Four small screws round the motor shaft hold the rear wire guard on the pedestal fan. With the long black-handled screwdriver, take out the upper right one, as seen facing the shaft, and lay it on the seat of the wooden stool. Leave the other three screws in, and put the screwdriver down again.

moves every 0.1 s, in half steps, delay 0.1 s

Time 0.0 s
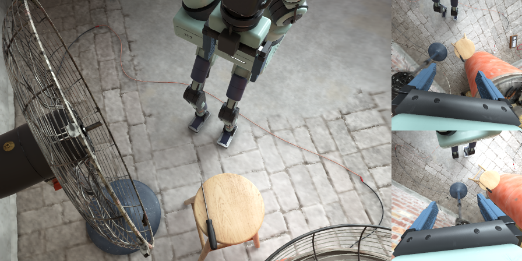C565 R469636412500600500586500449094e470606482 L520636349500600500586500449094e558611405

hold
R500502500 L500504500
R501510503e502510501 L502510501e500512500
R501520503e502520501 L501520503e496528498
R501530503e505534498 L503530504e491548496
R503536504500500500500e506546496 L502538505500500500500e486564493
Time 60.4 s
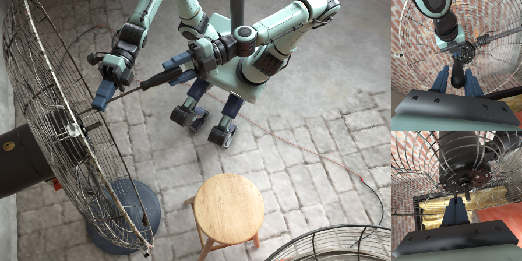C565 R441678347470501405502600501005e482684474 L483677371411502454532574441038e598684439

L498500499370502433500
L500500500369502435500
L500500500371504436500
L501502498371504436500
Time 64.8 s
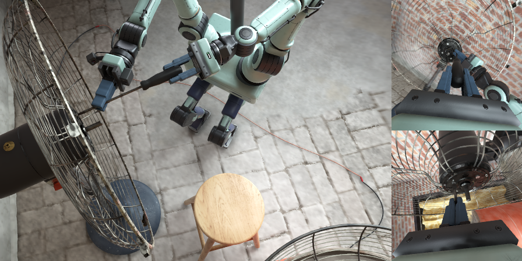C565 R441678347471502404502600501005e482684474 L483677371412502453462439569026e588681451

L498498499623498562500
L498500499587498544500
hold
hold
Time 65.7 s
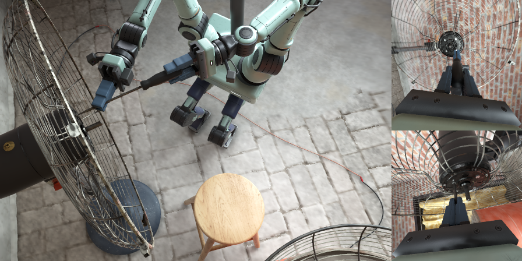C565 R441678347470501404502600501005e482684474 L483677371411503454486403521039e588681451

hold
L500502500475502488500
L500502500432502465500
L500502500395504447500e504500497
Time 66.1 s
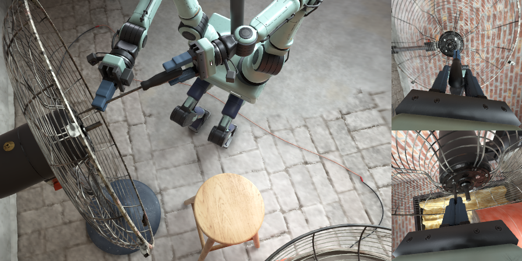C565 R441678347470501405502600501005e482684474 L483677371411502454482406529038e588681451

L501500498377502438500
L501500498371504436500
L501500498369502435500
L500500500369504432500
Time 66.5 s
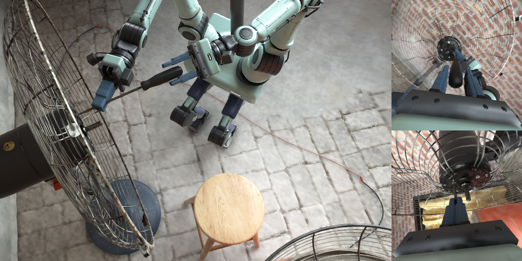C565 R441678347470501405502600501005e482684474 L483677371411502454457461581038e589681450

L498500499370504433500e509502491
L498500499370504433500e507502490
L498500499369504435500
L500500500369504435500e515502483
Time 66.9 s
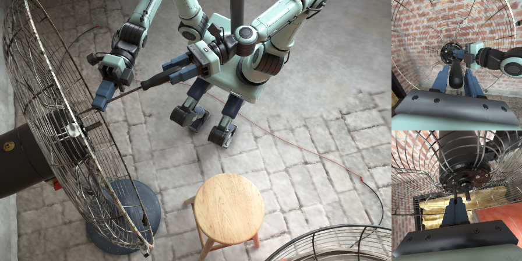C565 R441678347470501405502600501005e482684474 L483677371411503454461548578038e591682448

L500500500369504435500
L500500500369504435500
L498502499369504435500e519506474
L498502499369502435500
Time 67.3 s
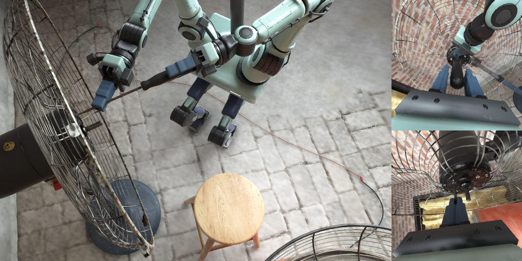C565 R441678347470501405502600501005e482684474 L483677371411502454494598516038e595683444

L498502499369502435500
L498500499370502433500
L501500498370504433500
R496500498501500498500 L501500498370504433500
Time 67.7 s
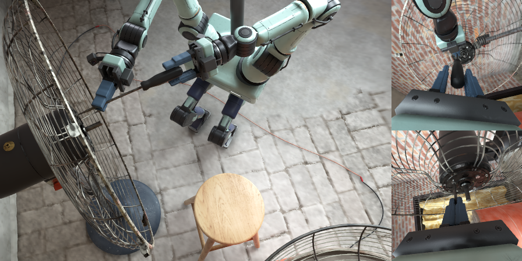C565 R441678347470501405502600501005e482684474 L483677371411502454532575442038e597684439

L501500498369504435500
L498500499369504435500
L498500499369502435500
L498500499371502436500
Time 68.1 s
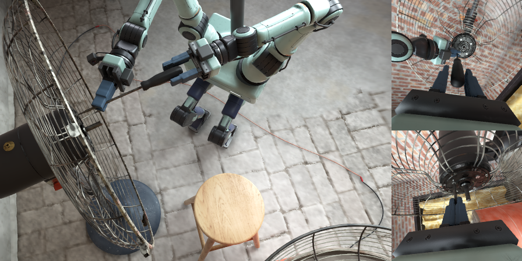C565 R441678347470501405502600501005e482684474 L483677371411502454546494411038e599685437

L500500500371502436500
L498502499372504434500
L498502499370504433500
L499502497370502433500
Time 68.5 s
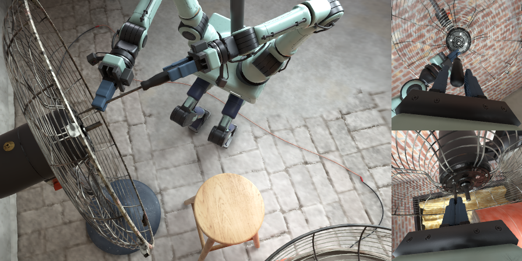C565 R441678347470501405502600501005e482684474 L483677371411502454525418448038e600685436

L501500498369502435500
L500500500395502447500
L500500500438502468500
hold
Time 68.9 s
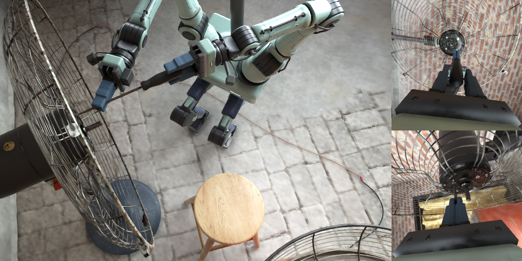C565 R441678347470501405502600501005e482684474 L483677371411502454489402517038e600685435

hold
hold
hold
L498500499
L498500499500500500462
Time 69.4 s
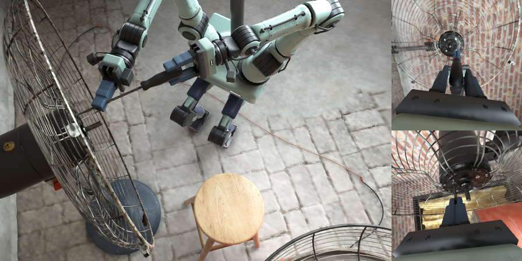C565 R441678347470501405502600501005e482684474 L483677371411503454486403522038e600685435

hold
L496500498523500513500
L496500498566498534500
L495500497604498555500
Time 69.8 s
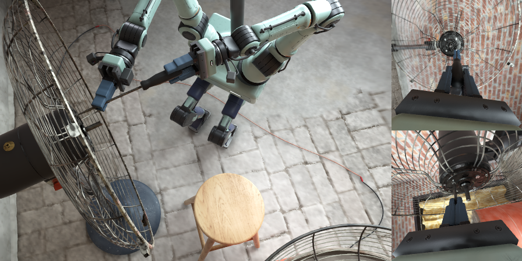C565 R441678347471502404502600501005e482684474 L484677371411503454493401508026e600685435

L495500497624498565500
L495500497631496568500
L495500497632496566500
L495500497632496566500
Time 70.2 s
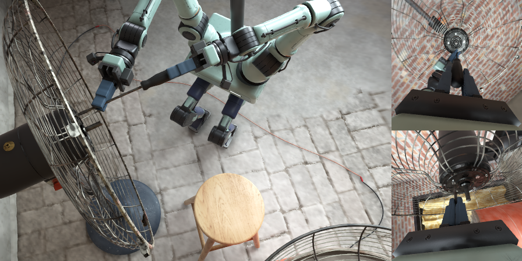C565 R441678347470502405502600501005e482684474 L484677371411502454531428438026e599685436

L495500497631498568500
L495502497633498569500
L495502497634498567500
L495500497632498566500
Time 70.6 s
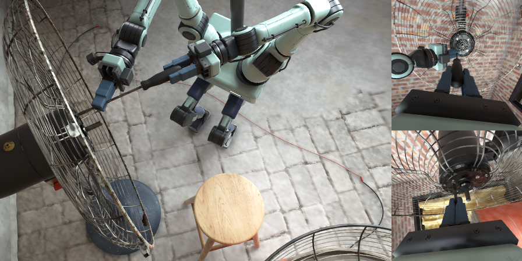C565 R441678347470502404502600501005e482684474 L484677371411502454546509412026e599684437

L496500500632498566500e487494518
L496500500632496566500
L496500500632496566500
L496502500632498566500
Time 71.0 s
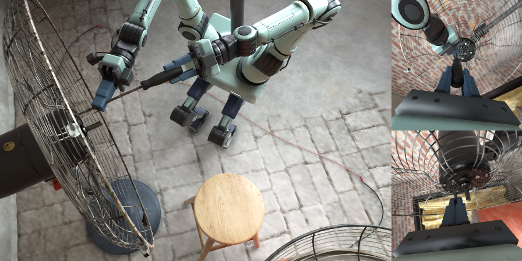C565 R441678347470502404502600501005e482684474 L484677371412502453528583452026e596683441

L496502500633498569500
L496502500633498569500
L496500500632498566500e475494528
L496498500632498566500
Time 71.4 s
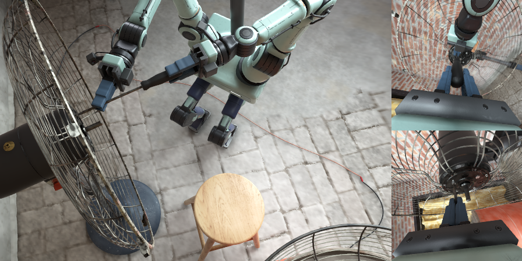C565 R441678347470502404502600501005e481684474 L484677371411502454488595528026e593682445

L496498500632498566500
L495500502631496568500
R498502499 L495500502631496568500
L496500500631496568500
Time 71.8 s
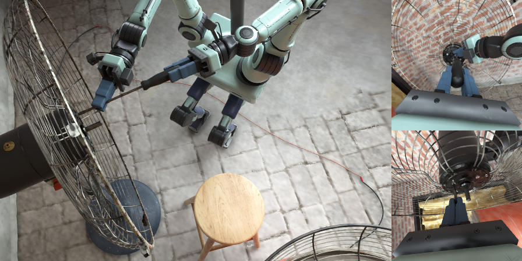C565 R441678347470502404502600501005e482684474 L484677371412502453457536583026e590682449

L496500498633498569500e488496507
L496498500633498569500
L496498500632498566500
L496498500632496566500
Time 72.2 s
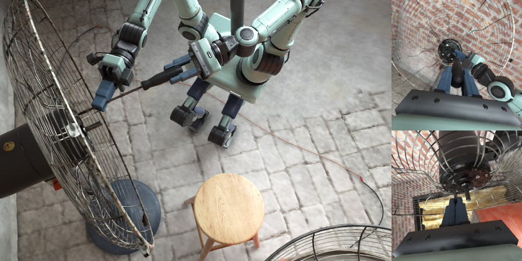C565 R441678347470502405502600501005e482684474 L484677371411502454459449576026e589681451

L496498500631498568500
L496500500608498557500e494500504
L496500500566498534500
L496498500529500514500
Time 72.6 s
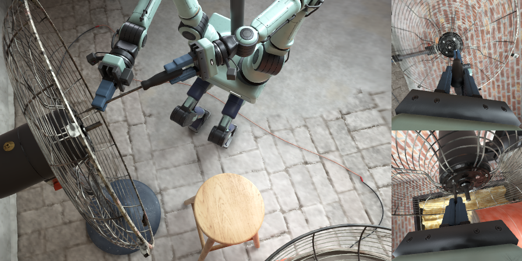C565 R441678347470502405502600501005e482684474 L484677371411502454485404525026e588681452

hold
hold
hold
hold
L496500498500500500512
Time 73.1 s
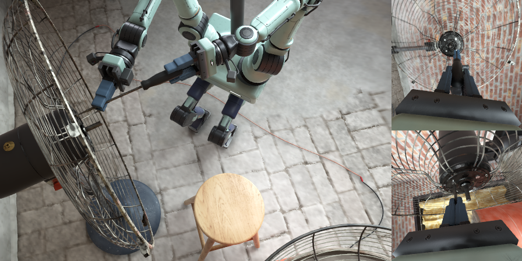C565 R441678347470501404502600501005e482684474 L484677371411502454486403522026e588681452

hold
hold
hold
L498500499477502489500
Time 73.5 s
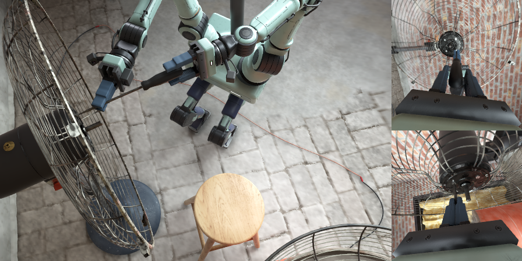C565 R441678347470501405502600501005e482684474 L483677371411502454486403522038e588681452

L500500500433502468500
L500500500395504447500
L502500501375504437500e504500500
L500500500372502434500
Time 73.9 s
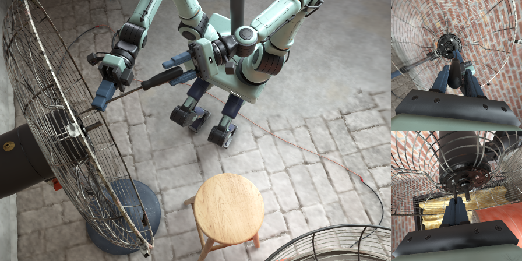C565 R441678347470501405502600501005e482684474 L483677371411502454465433566038e588681451

L500500500369502435500
L498500499369502435500
L501502498369504435500
L501502498370504433500
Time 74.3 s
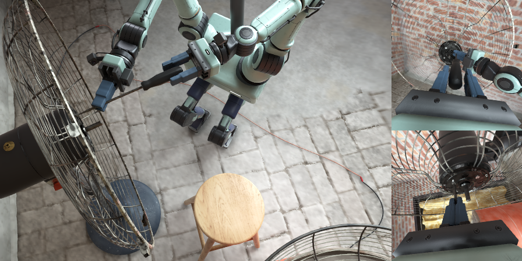C565 R441678347470501405502600501005e482684474 L483677371411502454455516588038e590681449

L500500500370504433500e507502490
L498500499370504433500
L498500499369504435500e512504484
L498500499369504435500
